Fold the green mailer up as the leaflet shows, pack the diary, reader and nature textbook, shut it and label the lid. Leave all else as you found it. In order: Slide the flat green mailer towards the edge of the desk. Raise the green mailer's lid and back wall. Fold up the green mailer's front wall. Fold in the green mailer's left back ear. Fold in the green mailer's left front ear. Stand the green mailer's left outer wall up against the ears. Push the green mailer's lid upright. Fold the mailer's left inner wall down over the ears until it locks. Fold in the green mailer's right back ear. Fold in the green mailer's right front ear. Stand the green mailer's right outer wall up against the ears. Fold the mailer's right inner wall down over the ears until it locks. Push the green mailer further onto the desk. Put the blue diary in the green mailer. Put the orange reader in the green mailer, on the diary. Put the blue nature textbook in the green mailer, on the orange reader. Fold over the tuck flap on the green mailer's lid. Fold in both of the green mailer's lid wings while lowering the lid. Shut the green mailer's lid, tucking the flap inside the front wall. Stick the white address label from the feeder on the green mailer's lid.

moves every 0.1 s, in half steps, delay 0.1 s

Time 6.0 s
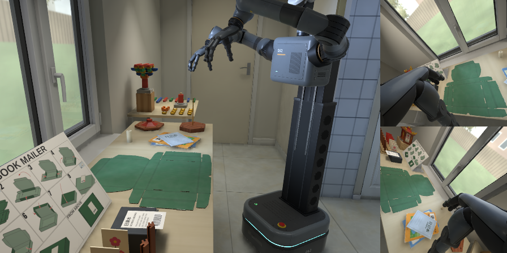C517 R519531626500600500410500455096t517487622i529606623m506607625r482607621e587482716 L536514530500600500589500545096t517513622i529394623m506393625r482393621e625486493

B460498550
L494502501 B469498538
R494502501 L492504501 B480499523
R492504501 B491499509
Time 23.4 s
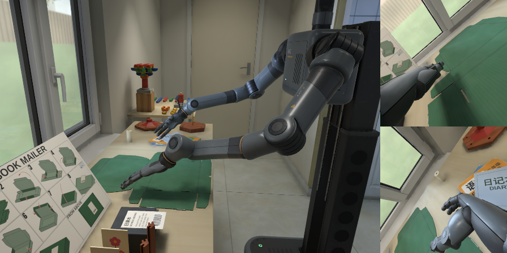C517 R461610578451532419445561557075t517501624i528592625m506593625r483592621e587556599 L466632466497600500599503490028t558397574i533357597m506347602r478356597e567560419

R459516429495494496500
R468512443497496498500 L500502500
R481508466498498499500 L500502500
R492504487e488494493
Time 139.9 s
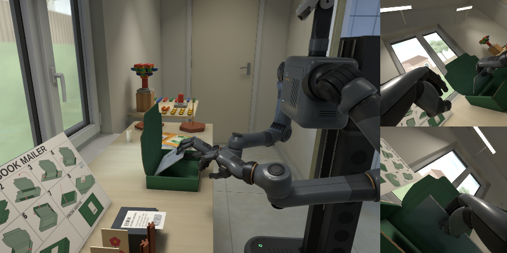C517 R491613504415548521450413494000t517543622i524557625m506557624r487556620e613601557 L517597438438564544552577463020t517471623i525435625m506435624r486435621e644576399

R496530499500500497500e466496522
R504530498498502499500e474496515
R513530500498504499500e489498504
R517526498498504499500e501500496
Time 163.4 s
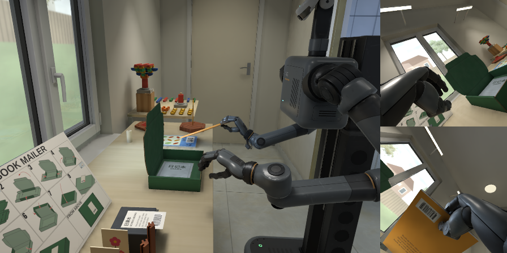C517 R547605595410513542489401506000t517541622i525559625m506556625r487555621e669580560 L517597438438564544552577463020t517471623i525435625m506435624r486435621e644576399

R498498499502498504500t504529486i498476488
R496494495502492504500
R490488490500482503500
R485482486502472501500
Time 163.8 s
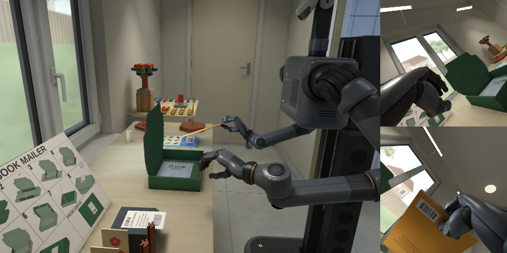C517 R547605595409511540490401505001t517541622i525559625m506556625r487555621e669581562 L517597438438564544552577463020t517471623i525435625m506435624r486435621e644576399

R483478482502466501500
R482478481502464501500
R479476482500462503500
R479478482500462503500t503528486m500485491
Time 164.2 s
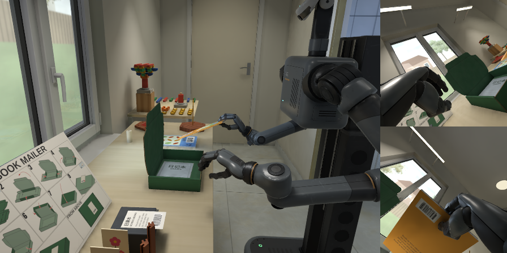C517 R543601591402512517488401502001t517541622i525559625m506556625r487555621e669577574 L517597438438564544552577463020t517471623i525435625m506435624r486435621e644576399

R479480482502462501500
R477480480502464504500
R477482480502464504500
R477484480500462503500
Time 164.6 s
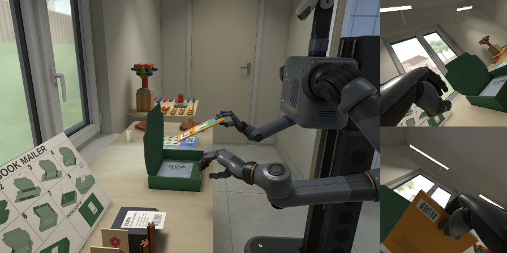C517 R538597586401511489489401498000t517540622i525559625m506556625r487555621e664573589 L517597438438564544552577463020t517471623i525435625m506435624r486435621e644576399

R476482482500462503500
R474482481502464504500
R473484479502464504500
R471484478500462503500
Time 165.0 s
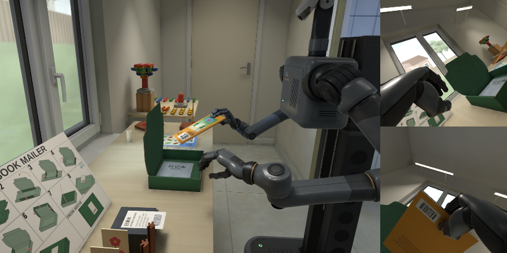C517 R533593580408510461491401494001t517540622i525559625m506556625r487555621e654570603 L517597438438564544552577463020t517471623i525435625m506435624r486435621e644576399

R471486475500462503500
R471486475500464503500t503527487
R469486474500464503500
R466486472502462504500
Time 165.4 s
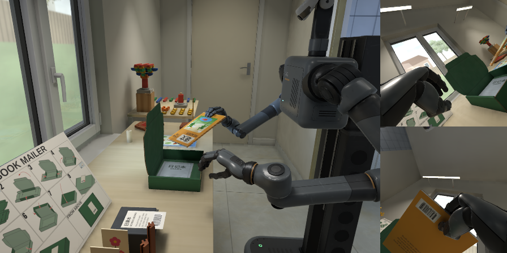C517 R527590574423510437495401491001t517540622i525559625m506556625r487555621e640568611 L517597438438564544552577463020t517471623i525435625m506435624r486435621e644576399

R465488471502462504500
R463490469500464503500
R461492465500464503500
R457492460502464504500
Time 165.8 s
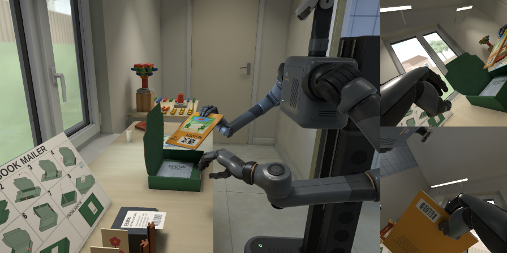C517 R519588566447510416500401488001t517540622i525559625m506556625r487555621e617569615 L517597438438564544552577463020t517471623i525435625m506435624r486435621e644576399

R453494457501464506500
R448498453500464503500t502526488m500484491
R443502447502466504500
R437510440502466504500
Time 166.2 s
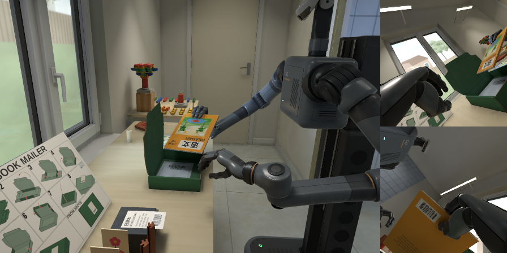C517 R511588557469511406505401487001t517540622i525559625m506556625r487555621e600572611 L517597438438564544552577463020t517471623i525435625m506435624r486435621e644576399

R435516436502468504500
R443518442503474502500
R457518457503482502500
R478510479
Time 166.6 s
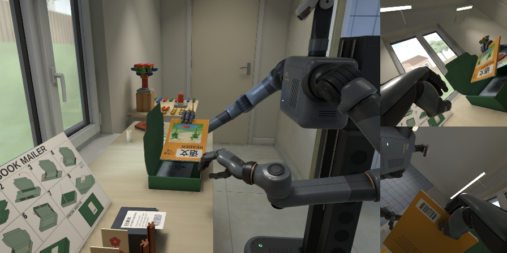C517 R498591544493513401511402486001t517540622i525558625m506556625r487555621e575574595 L517597438438564544552577463020t517471623i525435625m506435624r486435621e644576399

hold
hold
hold
R498498499i498476487m500484489
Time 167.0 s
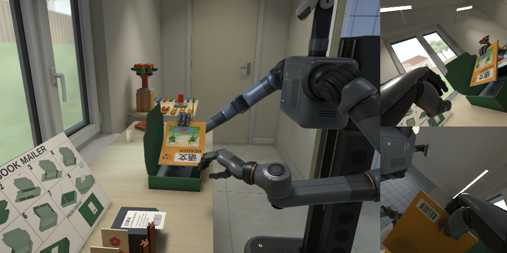C517 R496593541496514401512402485001t517540622i525558625m506556625r487555621e570574589 L517597438438564544552577463020t517471623i525435625m506435624r486435621e644576399

hold
R498500496498498499500
R492504491500498500500
R483506482503500502500
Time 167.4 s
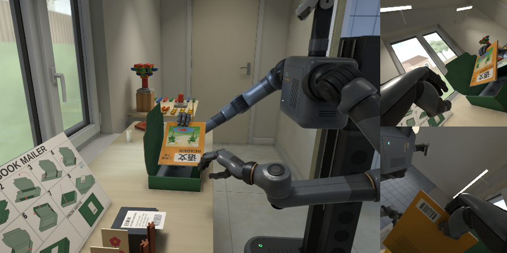C517 R495593541496514401512402485001t517540622i525558625m506556625r487555621e569574589 L517597438438564544552577463020t517471623i525435625m506435624r486435621e644576399

R475512476506500502500
R476516472509500502500
R485522474509500502500
R492526477507500500500
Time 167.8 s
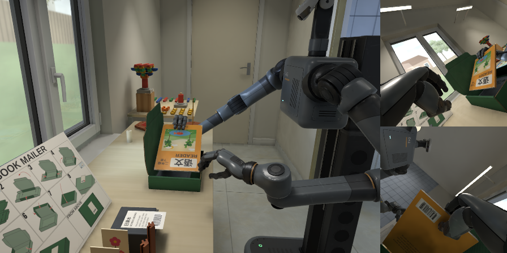C517 R491596536496520402513403480001t517540622i525558625m506556625r487555621e563573581 L517597438438564544552577463020t517471623i525435625m506435624r486435621e644576399

R497528478507500500500
R499526482506500499500
R500522490503500500500
R502516491e491498473
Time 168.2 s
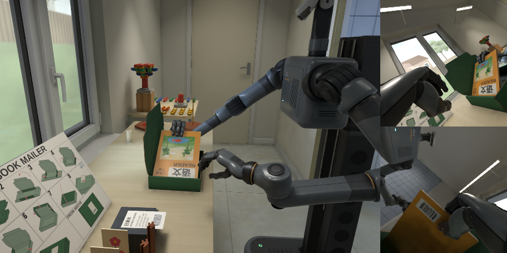C517 R489602531497526404513404474001t517540622i525558625m506556625r487555621e560573573 L517597438438564544552577463020t517471623i525435625m506435624r486435621e644576399

R502514491500500500500e495496496
R502520504508502499500e503492530
R502526511517504500500e510486560
R502528517524508501500e518480579
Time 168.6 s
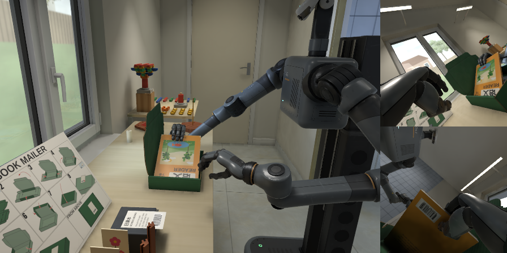C517 R489606530496530405513406470001t517540622i525558625m506556625r487554621e558572572 L517597438438564544552577463020t517471623i525435625m506435624r486435621e644576399

R504532518530508500500e524474578
R505526516529508502500e518478566
R503520512524506501500
R501512508514504501500t503531486i498479490m500486492r500497499
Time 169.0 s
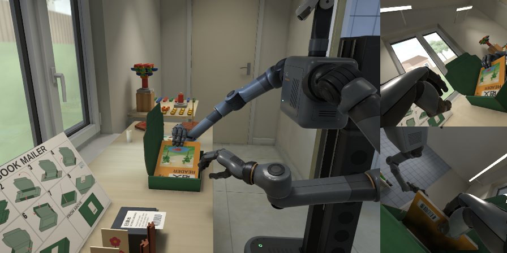C517 R490614534491549413511414451001t517538623i524556624m506554623r487552619e562568588 L517597438438564544552577463020t517471623i525435625m506435624r486435621e644576399

hold
hold
Rt502530486i499482491m500488493
R500500500502500497500t501514495i499492496m500495497r500499500
